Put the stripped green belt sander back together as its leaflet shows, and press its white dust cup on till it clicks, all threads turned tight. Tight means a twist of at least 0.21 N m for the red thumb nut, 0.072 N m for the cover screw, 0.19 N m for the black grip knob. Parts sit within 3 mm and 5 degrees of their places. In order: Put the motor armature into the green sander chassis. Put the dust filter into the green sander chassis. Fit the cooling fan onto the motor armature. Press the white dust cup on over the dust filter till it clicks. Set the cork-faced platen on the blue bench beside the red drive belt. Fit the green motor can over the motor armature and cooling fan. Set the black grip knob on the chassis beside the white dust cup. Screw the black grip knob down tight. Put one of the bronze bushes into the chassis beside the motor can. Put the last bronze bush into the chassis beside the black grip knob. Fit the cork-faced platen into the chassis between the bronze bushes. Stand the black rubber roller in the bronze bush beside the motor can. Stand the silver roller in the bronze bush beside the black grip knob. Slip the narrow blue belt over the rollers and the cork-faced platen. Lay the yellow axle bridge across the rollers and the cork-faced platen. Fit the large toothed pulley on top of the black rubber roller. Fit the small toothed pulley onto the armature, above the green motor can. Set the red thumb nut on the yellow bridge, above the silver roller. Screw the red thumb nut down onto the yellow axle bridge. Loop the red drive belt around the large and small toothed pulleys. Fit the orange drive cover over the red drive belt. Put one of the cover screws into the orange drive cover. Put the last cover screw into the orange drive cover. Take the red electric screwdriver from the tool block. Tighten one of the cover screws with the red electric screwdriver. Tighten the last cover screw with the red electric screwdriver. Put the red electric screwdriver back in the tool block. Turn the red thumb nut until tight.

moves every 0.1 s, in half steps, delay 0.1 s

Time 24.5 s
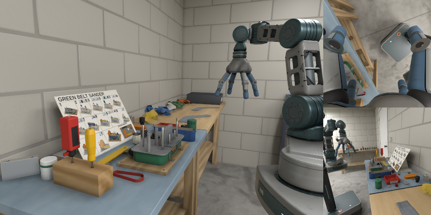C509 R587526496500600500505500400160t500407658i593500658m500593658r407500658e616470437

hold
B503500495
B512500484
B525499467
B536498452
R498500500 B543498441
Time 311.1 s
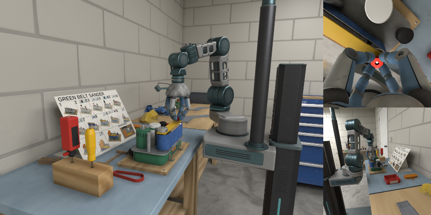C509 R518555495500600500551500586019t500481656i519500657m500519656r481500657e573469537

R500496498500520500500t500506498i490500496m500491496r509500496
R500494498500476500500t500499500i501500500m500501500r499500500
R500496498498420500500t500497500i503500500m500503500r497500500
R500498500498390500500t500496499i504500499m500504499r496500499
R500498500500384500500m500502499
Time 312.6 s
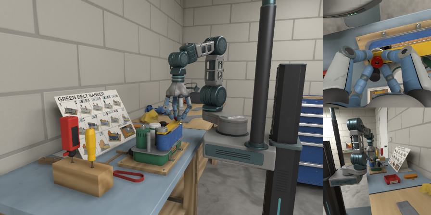C509 R518554495500600499412500453033t500474657i526500657m500526657r474500657e570468541

R500500500502386500500
R500500500500386500500
R500500500500386500500
R500498500500386500500
R500500500500386500500
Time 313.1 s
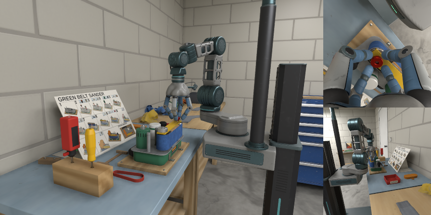C509 R518554495500600500487500401034t500474657i526500657m500526657r474500657e569469542

R500500500500386500500
R500500500500386502500
R500500500500390502500t500505500i496500500m500496500r505500500
R500500500500416500500
R500500500500456500500i496500500m500496500r505500500
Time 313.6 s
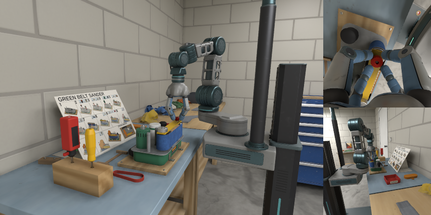C509 R518554495500600500576500435027t500477658i524500657m500523657r477500658e569469542

R500500500500522500500t500500501i496500500m500496500r505500500
R500500500502580500500t500499500i496500500m500496500r503500500
R500500500502610500500i501500500m500496500r500500499e504496493
R500500500500616500500t500507497i493500497m500493497r509500496
R502500500500614500500t500516493i479500489m500480489r523500488
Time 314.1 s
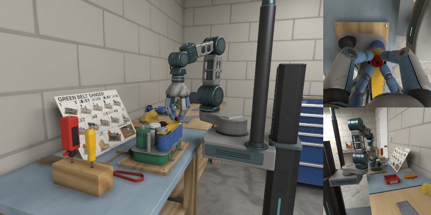C509 R518554495499600500509500400024t500478657i521500657m500520658r478500658e570468541

R500500502500614500500t500524487i467500480m500468479r535500478
R500500500500614500500t500524486i467500478m500466477r537500475
R502498500498614500500
R500498500498614500500
R502498500500616500500
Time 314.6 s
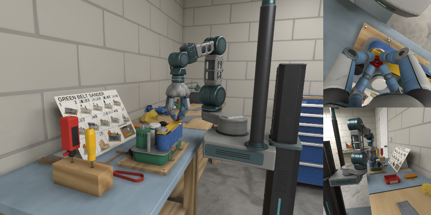C509 R518554495500600500425500434020t500480656i519500656m500519657r480500657e570468541

R502498500500616500500
R502498500500614498500
R502498500500614500500
R502498500500614500500e508502494
R502498500498614500500
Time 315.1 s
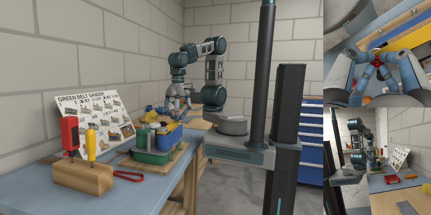C509 R518554495500600501405500533020t500480656i519500656m500519657r480500657e571468540

R502498500498614500500
R502498499500614500500
R502498499500614500500
R502496499500614500500
R502496499500614500500
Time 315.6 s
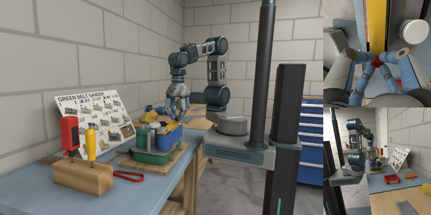C509 R518554495500600500481500598020t500480656i520500656m500519657r481500657e572469539

R500498498500614500500
R500496498500606500500e510504492
R500496498500568500500
R500496498500526502500t500521488i468501479m499467477r536501475
Ri468501478m499467477r536501475
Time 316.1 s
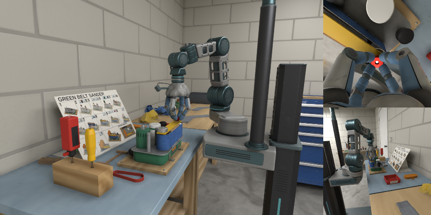C509 R518554495500600501551499586020t500480656i520500656m500519657r481500657e573470537

Ri468501478m499467477r536501475
R500498498498502500500t500516492i475501485m499474484r528501483
R500498500498514500500t500506498i491500496m500491496r510500496
R500498500500518500500t500499500i501500500m500501500r499500500
R500498500500474500500t500497500i503500500m500503500r497500500
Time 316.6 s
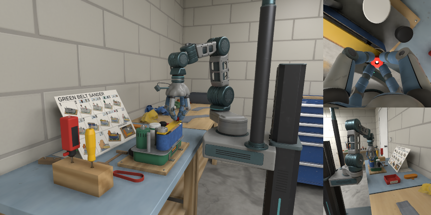C509 R518554495500600500557500582022t500479657i521500657m500520657r479500658e573469537

R500500500500420500500t500497499i503500499m500503499r497500499
R500500500500392500500i502500499
R500500500500386500500t500499500i501500500
R500500500500386500500i501500500m500502500r497500500
R500500500500386500500
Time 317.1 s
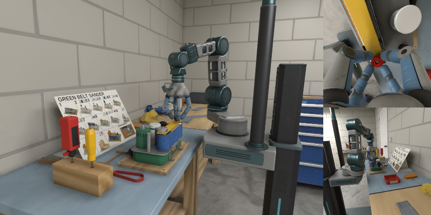C509 R518554495500600500472500596028t500476656i524500656m500524656r476500657e572469539

R500500500500386500500t500499501i501500501m500502501
R500500500500386500500t500498501i502500501
R500500500500386500500
R500500500500386500500m500501500
R500500500500386500500t500499500m500501500
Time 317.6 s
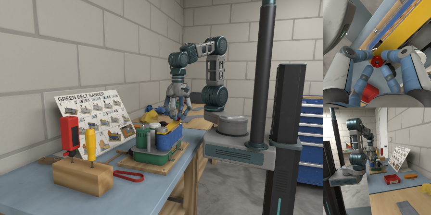C509 R518554495500600500403500524032t500474657i526500657m500526657r474500657e571469540

R500500500500384500500
R500500500500386500500
R500500500500386500500
R500500500500386500500
R500500500502386500500
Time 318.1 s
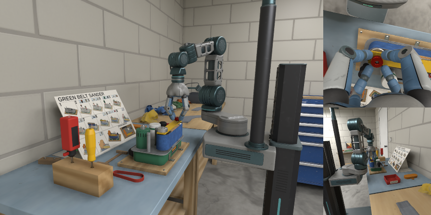C509 R518554495500600499431500428034t500474657i526500657m500526657r474500657e570469541

R500500500502386500500
R500500500500386500500
R500500500500386500500
R500500500500386500500
R500498500500386500500
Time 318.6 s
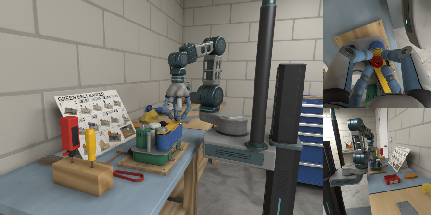C509 R518554495500600500538500407034t500474657i526500657m500526657r474500657e569469542

R500500500500390500500t500505500i496500500m500496500r504500500
R500500500500416502500
R500500500500456502500i496500500m500496500r504500500
R500500500500522500500t500505500i496500500m500496500r504500500
R500500500500580500500t500499500i495500500m500496500r502500500
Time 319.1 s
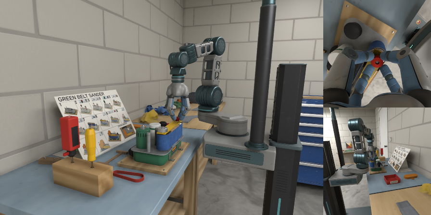C509 R518554495500600500565500424025t500479658i522500658m500523658r478500658e569469542

R500500500500610500500t500504498i493500497m500494497r506500497e504496493
R500500500500616500500t500513493i480500489m500480489r520500489
R500500500500614500500t500522487i468500479m500469480r531500480
R500500500500614500500t500523486i466500477m500466477r535500477
R500498500500616500500t500522487m500467478r533500478
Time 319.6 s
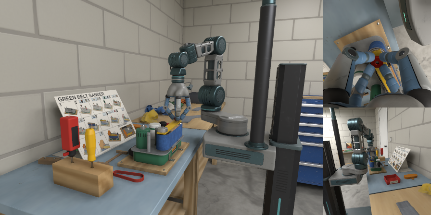C509 R518555495500600500478500402020t500481656i520500656m500520656r480500656e570468541

R500496500500616500500t500521488m500468479
R500496500500614498500
R500496500500614500500
R500496500500614500500
R500496500500614500500
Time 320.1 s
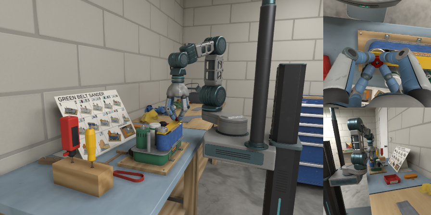C509 R518555495500600500402500481020t500481656i519500656m500520656r480500656e570468541

R500496500500614500500e508502494
R500496500500614500500
R500496500500614500500
R500496500500614500500
R500496500500616500500
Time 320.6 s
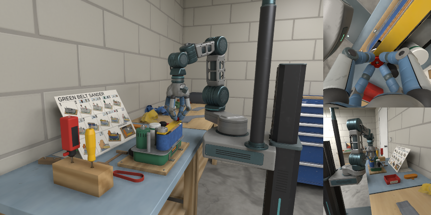C509 R518555495500600500427500568020t500481656i519500656m500520656r480500656e571469539

R500496500500616500500
R500496500500614500500
R500496500500614502500
R500496500500614500500e512504493
R500496500500606500500
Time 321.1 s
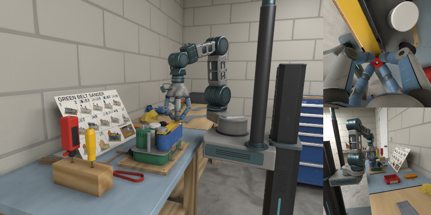C509 R518555495500600500522500597020t500481656i519500656m500520656r480500656e572469538

R500496500500568500500
R500496500500526500500
hold
hold
hold
hold
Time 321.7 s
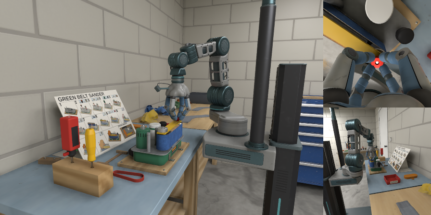C509 R518555495500600500550500586020t500481656i519500656m500520656r480500656e573469537

R500494500
R500492500
hold
hold
R500500500
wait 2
Rt500520489m500467478
R500498500500506500500t500512494i479500488m500479489r521500489
R500496500500520500500t500502499i496500498m500496498r504500498
R500494500500510500500t500498500i502500500m500502500r498500500
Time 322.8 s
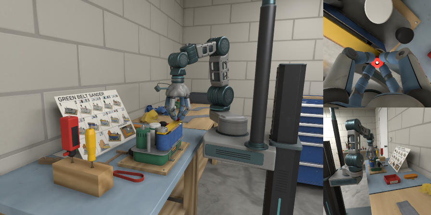C509 R518555495500600500557500582023t500480656i521500657m500521657r479500657e573469537

R500494498500458500500t500497500i503500500m500503500r497500500
R500496500500408500500
R500500500500388500500t500499500
R500500500500386500500t500499500i502500500m500501500r499500500
R500500500500386500500t500499500i502500500m500501500r499500500
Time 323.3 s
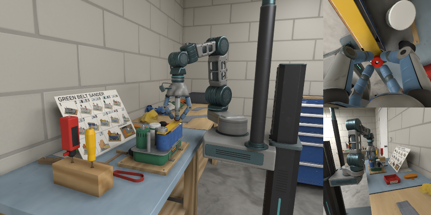C509 R518554495500600500486500599027t500477656i523500657m500524657r476500657e572469539

R500500500500386500500r499500500
R500500500500386500500t500498501i502500501m500502501r498500501
R502500500500386500500t500498501
R502500500500386498500t500498501r498500501
R500500500500386498500i501500500
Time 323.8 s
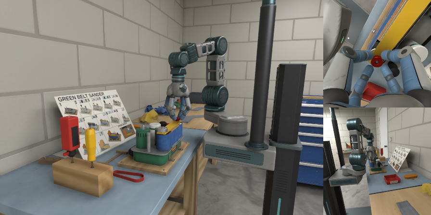C509 R518554495500600500407500538031t500475657i526500657m500525657r475500657e571469540

R500500500500386500500m500501500
R500500500500386500500
R500500500500386500500t500499500
R500500500500386500500
R500498500500384500500
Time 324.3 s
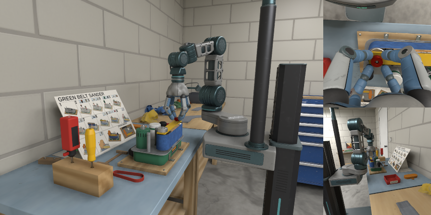C509 R518554495500600500428500431034t500474657i526500657m500526657r474500658e570468541

R500500500500386500500
R500500500500386500500
R500500500500386500500
R500500500500386500500
R500500500500386502500
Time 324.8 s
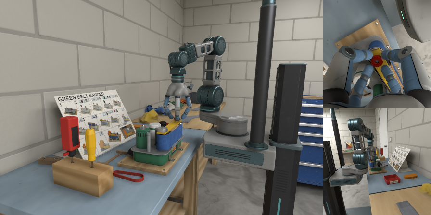C509 R518554495501600500514500401034t500474657i526500657m500526657r474500658e569469542

R500500500500386502500
R500500500500386500500
R500500500500386500500
R500500500500386500500
R500498500500386502500
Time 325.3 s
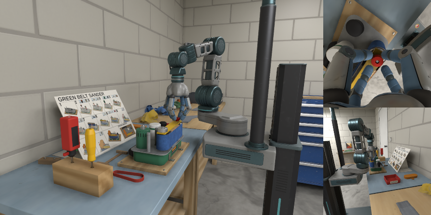C509 R518554495501600500593499462034t500474657i526500657m500526657r474500658e569469542

R500498500500386502500
R500500500500386500500
R500500500500396500500t500504500i495500500m500495500r505500500
R500500500500426500500
R500500500500474500500t500504500m500495500r505500500
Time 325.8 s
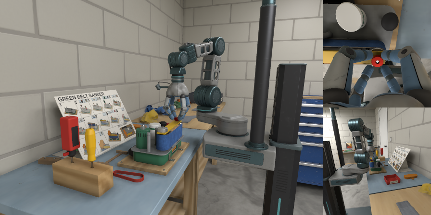C509 R518554495500600500585500553027t500477657i523500657m500523657r478500658e569469542

R500500500500542500500t500504500i495500500m500495500r505500500
R500500500500592500500t500504500i495500500m500495500r505500500
R500500500500612500500t500504501i501500500m500500499r501500500
R500500500502614500500t500502499i494500497m500494497r506500497
R500500500502614500500t500511493i480500489m500480489r520500489
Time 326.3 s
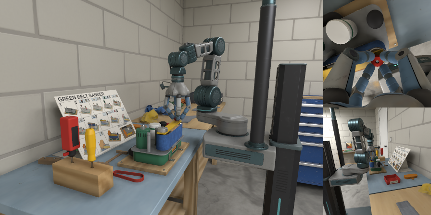C509 R518554495500600500598500482023t500480658i522500658m500521658r480500658e569469542

R500500500500614500500t500519487i468500480m500468480r532500479
R500500500500616500500t500523486i464500476m500465477r536500476
R500500500500616500500t500519489i466500477m500467478r534500477
R500506500500614498500t500514492i474500483m500475483r525500483
R500506500500614498500i473500482r526500482
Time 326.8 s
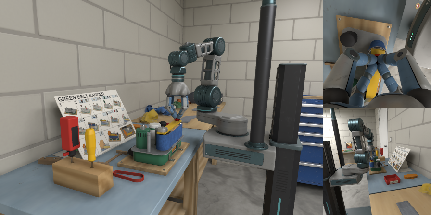C509 R518553495500600500533500406008t500486653i514500654m500513654r488500654e569469543

R500506500500614498500t500515491i472500481m500473481r527500481
R502506500500614498500
R502506499500614498500
R502506499502614499500
R502506499502614499500
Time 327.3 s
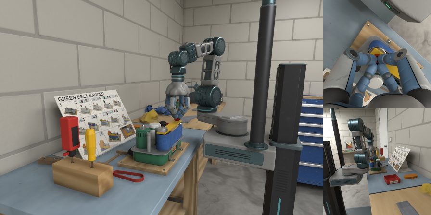C509 R518553495500600500435500424008t500486653i514500654m500513654r488500654e569469543

R500506498500596498500
R500506498498554500500
hold
hold
R500504498500498498500
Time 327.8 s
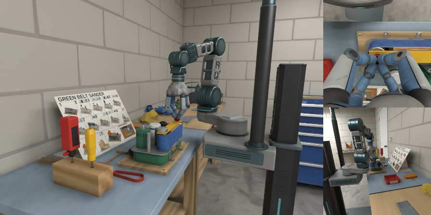C509 R518553495499600500408499460008t500486653i514500655m500513654r488500654e569469543

R500502498501498496500t500511494i478500486m500479486r521500486
Rt500499500i494500496m500495496r504500496
R503504497t500489503i510500502m500511502r489500502
R503510497t500487504i513500503m500514503r485500503
R502514499t500485505i516500504m500517505r483500504
